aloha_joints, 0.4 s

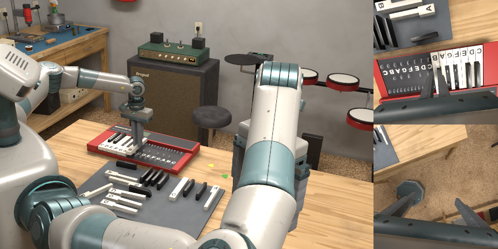R joints 165 72 -128 110 -58 115 -142, 387 -479 1272, 0 0 -100, 0 -100 0, 128. L joints 97 51 -109 78 -83 77 -128, 678 438 918, 0 0 -100, -44 90 0, 11. Torso joints 710. Base. Camera -162 -900 1776, 57 69 -44, 78 -63 2
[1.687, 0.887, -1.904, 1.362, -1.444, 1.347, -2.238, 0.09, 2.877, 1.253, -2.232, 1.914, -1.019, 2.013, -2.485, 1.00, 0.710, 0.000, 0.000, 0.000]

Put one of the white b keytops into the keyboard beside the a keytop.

[1.677, 0.886, -1.905, 1.363, -1.450, 1.337, -2.236, 0.00, 2.877, 1.253, -2.232, 1.914, -1.019, 2.013, -2.485, 1.00, 0.710, 0.000, 0.000, 0.000]
